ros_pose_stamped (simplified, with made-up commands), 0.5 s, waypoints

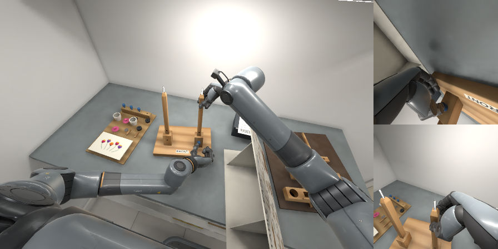R 604 111 258, -24 54 -80, 97 19 -16, 11, tips 16 34 122, 25 61 125, 6 63 125, -13 54 121. L 526 75 60, 97 16 -19, -5 87 49, 29, tips 16 -23 123, 26 -69 125, 6 -69 125, -13 -40 66. Base. Head 17 49. Camera 124 23 684, 63 20 -75, 30 -95 0
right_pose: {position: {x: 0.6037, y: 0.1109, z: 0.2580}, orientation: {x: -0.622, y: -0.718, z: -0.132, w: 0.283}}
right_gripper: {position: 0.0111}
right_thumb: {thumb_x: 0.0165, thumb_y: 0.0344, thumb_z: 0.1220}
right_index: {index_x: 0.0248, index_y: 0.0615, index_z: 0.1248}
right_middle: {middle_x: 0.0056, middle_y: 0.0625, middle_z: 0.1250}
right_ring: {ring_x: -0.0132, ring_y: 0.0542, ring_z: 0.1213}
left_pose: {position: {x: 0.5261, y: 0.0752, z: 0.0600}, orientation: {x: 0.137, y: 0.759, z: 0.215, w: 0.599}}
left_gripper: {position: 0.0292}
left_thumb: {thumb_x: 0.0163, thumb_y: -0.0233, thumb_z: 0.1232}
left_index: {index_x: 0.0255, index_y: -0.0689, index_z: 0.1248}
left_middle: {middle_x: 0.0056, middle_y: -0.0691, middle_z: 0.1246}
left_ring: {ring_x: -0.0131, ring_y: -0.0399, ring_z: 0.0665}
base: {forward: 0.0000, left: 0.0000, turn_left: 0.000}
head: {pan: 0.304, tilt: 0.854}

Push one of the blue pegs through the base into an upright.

right_pose: {position: {x: 0.6006, y: 0.1112, z: 0.2481}, orientation: {x: -0.624, y: -0.717, z: -0.123, w: 0.286}}
right_gripper: {position: 0.0000}
right_thumb: {thumb_x: 0.0237, thumb_y: 0.0747, thumb_z: 0.0984}
right_index: {index_x: 0.0227, index_y: 0.0328, index_z: 0.1108}
right_middle: {middle_x: 0.0056, middle_y: 0.0447, middle_z: 0.1171}
right_ring: {ring_x: -0.0128, ring_y: 0.0549, ring_z: 0.1213}
left_pose: {position: {x: 0.5212, y: 0.0730, z: 0.0596}, orientation: {x: 0.139, y: 0.761, z: 0.211, w: 0.597}}
left_gripper: {position: 0.0269}
left_thumb: {thumb_x: 0.0175, thumb_y: -0.0262, thumb_z: 0.1234}
left_index: {index_x: 0.0255, index_y: -0.0695, index_z: 0.1245}
left_middle: {middle_x: 0.0056, middle_y: -0.0694, middle_z: 0.1248}
left_ring: {ring_x: -0.0134, ring_y: -0.0404, ring_z: 0.0662}
base: {forward: 0.0001, left: 0.0000, turn_left: 0.000}
head: {pan: 0.306, tilt: 0.853}
